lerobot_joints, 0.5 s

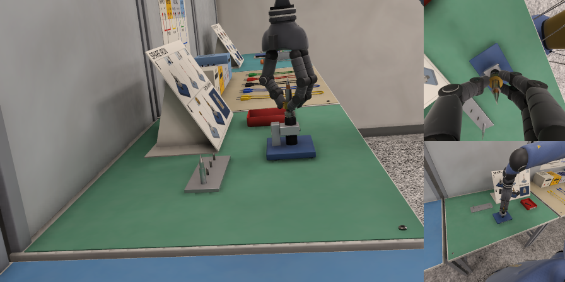R joints 138 24 -110 127 -64 35 37, 537 -20 125, 0 0 -100, -91 41 0, 15, tips 0 -20 176, 15 18 178, -15 19 178. Torso joints 460. Base. Camera 353 1046 337, 33 -91 -26, -95 -31 -11
{"j1.pos": 138.2, "j2.pos": 24.0, "j3.pos": -110.2, "j4.pos": 126.7, "j5.pos": -63.7, "j6.pos": 35.4, "j7.pos": 37.5, "grip.pos": 10, "thumb_x.pos": 0.0, "thumb_y.pos": -19.7, "thumb_z.pos": 176.0, "index_x.pos": 15.2, "index_y.pos": 17.5, "index_z.pos": 177.8, "middle_x.pos": -15.2, "middle_y.pos": 18.9, "middle_z.pos": 177.9, "t1.pos": 460.0, "forward.pos": 0.0, "left.pos": 0.0, "turn_left.pos": 0.0}

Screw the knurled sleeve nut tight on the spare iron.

{"j1.pos": 136.2, "j2.pos": 24.7, "j3.pos": -107.6, "j4.pos": 126.7, "j5.pos": -66.3, "j6.pos": 35.1, "j7.pos": 83.8, "grip.pos": 0, "thumb_x.pos": 0.0, "thumb_y.pos": 3.5, "thumb_z.pos": 165.1, "index_x.pos": 15.2, "index_y.pos": -0.1, "index_z.pos": 170.8, "middle_x.pos": -15.2, "middle_y.pos": -0.4, "middle_z.pos": 170.2, "t1.pos": 460.3, "forward.pos": 0.0, "left.pos": 0.1, "turn_left.pos": 0.0}
